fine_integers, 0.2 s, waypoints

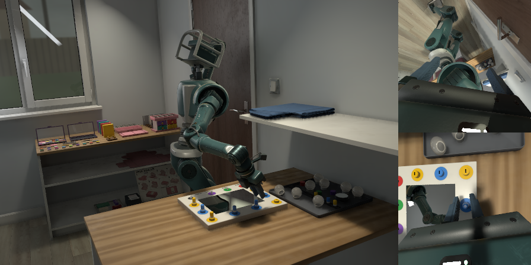R 130 -713 79, 44 23 -87, 46 -89 0, 24. L 101 362 418, 14 -57 -81, 84 -37 40, 110. Base. Camera -273 -1961 618, 14 97 -21, 99 -15 -6
12992,-71330,7923,-28422,-6978,-7540,2398,10120,36199,41768,21906,12773,-2320,11000,0,0,0

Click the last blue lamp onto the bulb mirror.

20530,-69533,8423,-30046,-1337,-8639,2398,10081,36213,41753,22034,12667,-2443,11000,54,44,4
